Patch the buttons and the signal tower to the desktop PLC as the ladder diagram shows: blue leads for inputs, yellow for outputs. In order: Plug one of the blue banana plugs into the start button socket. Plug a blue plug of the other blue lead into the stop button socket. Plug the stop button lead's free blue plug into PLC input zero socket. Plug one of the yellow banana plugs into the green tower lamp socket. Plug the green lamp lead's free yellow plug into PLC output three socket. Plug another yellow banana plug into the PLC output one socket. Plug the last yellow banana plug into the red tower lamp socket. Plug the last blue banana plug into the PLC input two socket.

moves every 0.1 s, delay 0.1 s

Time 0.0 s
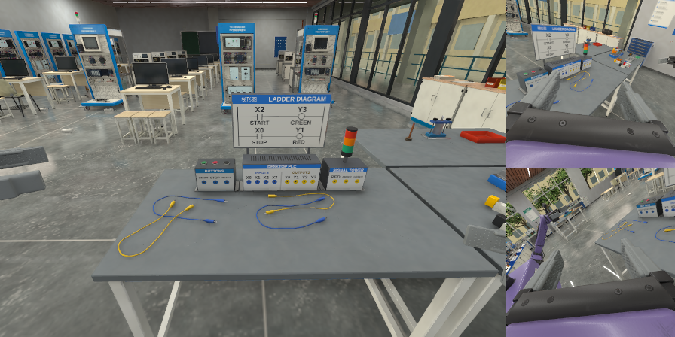C528 R568554298412507546546534582094e627606211 L416542330580507559559502419094e365588231 E503528

hold
B502500496
B508500487
B515500473
R501501502 B523499460
L502501504 B530499448
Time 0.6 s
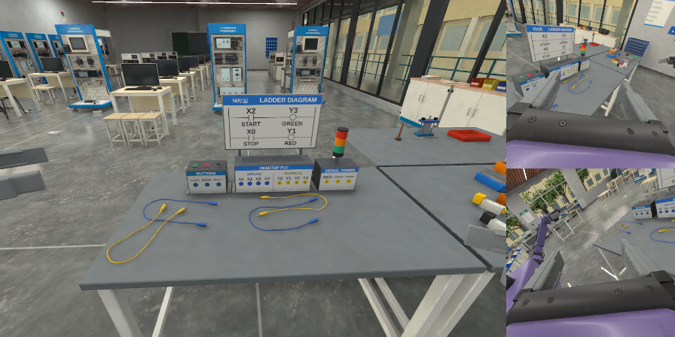C528 R568554298412507546546534582094e627606212 L416541330580507559559502419094e365588231 E503528

R502501501 B536498439
L502500502 B540497431
L502500502 B543497424
B545497423
B546497423
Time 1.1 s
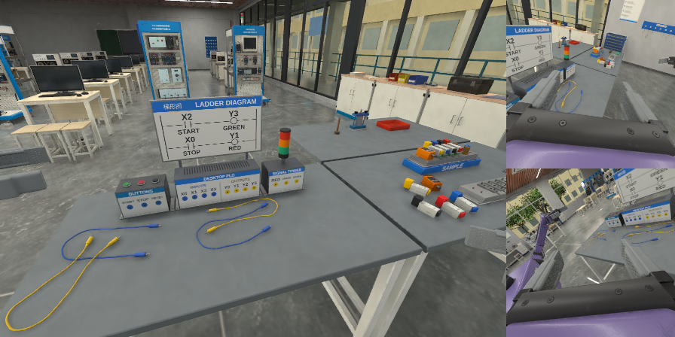C528 R568554298412507546546534582094e627606211 L416542330580507559559502419094e365588231 E503528

B545497423
B542497426
B539497433
B534498442
B528498454
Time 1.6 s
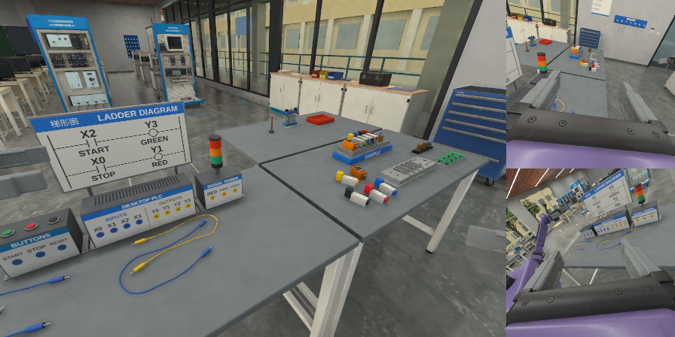C528 R568554298412507546546534582094e626606211 L416542330580507559559502419094e365588231 E503528

L499500498 B521499465
R499499498 B513499478
L498499496 B506499492
B507499506
B516500521
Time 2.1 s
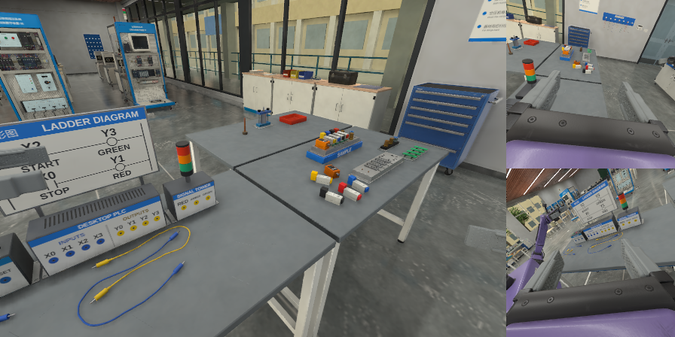C528 R568554298412507546546534582094e627606212 L416541330580507559559502419094e365588231 E503528

R499500503 B528500538
L499503505 B539501553
R498501506 B549502564
L497501501 B555503574
B558504578
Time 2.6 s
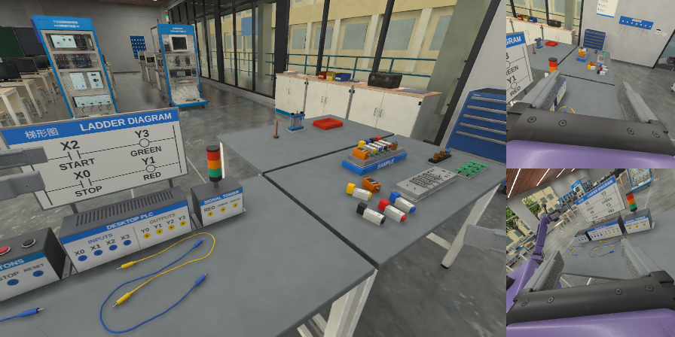C528 R567554298412507546546534582094e626606212 L416542330580507559559502419094e365588231 E503528

R498500501 B559504580
B558504576
B553504571
B546503562
B537503548
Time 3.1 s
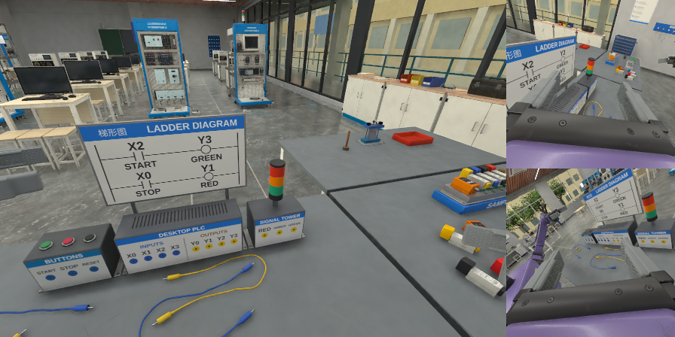C528 R567554298412507546546534582094e627606211 L415542330580507559559502419094e365588229 E503528

L500499497 B526502533
R501499497 B513501517
R502499496 L502498497
L503498497
hold
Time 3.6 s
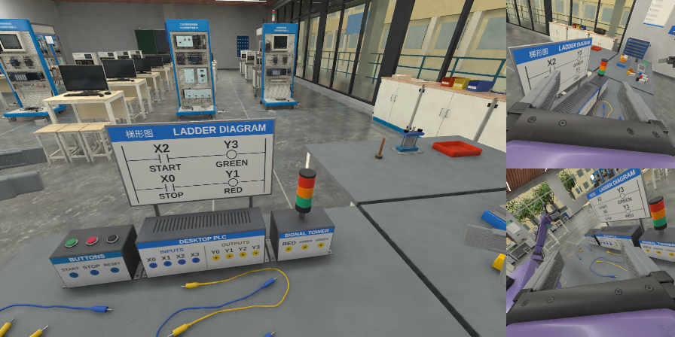C528 R567554298412507546546534582094e627606212 L416541330580507559559502419094e365588231 E503528

hold
hold
hold
hold
B500500500 E503503
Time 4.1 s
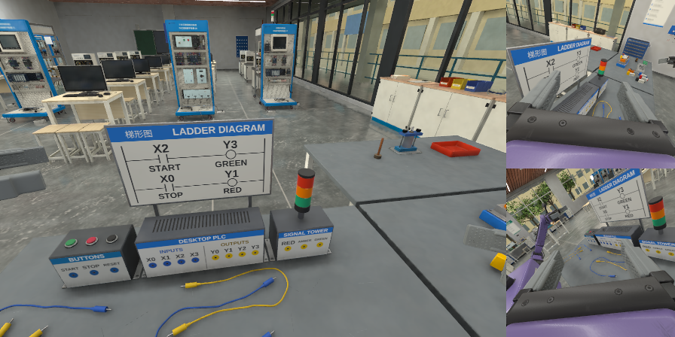C528 R568554298412507546546534582094e627606212 L416542330580507559559502419094e365588231 E503528

E518521
E540548
E560571
E564576
E548558
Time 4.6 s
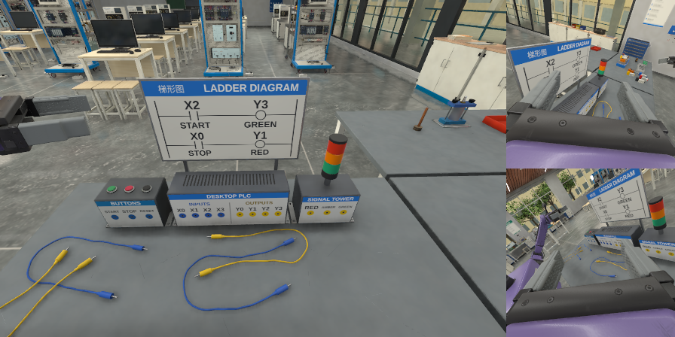C542 R580549285422507563561534572094e621601189 L438536346590507542542502409094e368583258 E514542

hold
hold
hold
hold
hold
hold
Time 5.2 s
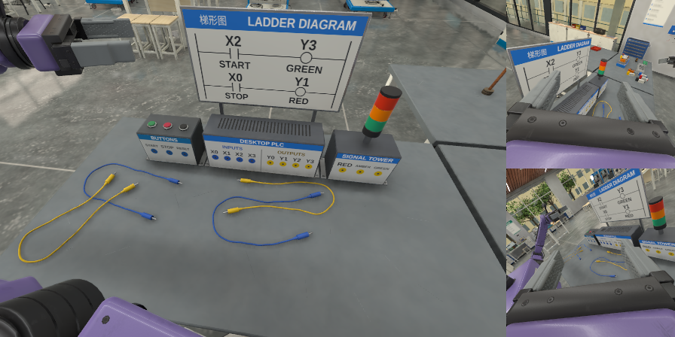C548 R585546279429507570567534566094e617599179 L449534353594507534534502406094e372580272 E520548

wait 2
L501498499501501499500
L502494498503501497500
L502490496505502495500
L503486495507502494500
L503482494509502492500e499500496
L503478493511502490500e499499496
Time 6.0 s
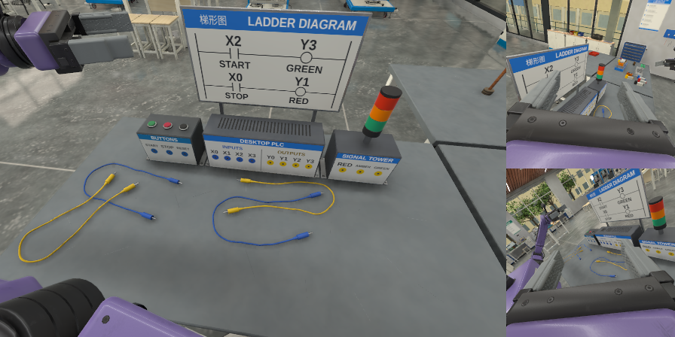C548 R585546279429507570568534566094e617599179 L450530351595499532532506405094e372581272 E520548

L501474493513502487500e499499495
L499471494514500485500e499501495
L496468496515498484500e499501495
L493467498515496482500e499502495
L489466500515493481500e499501494
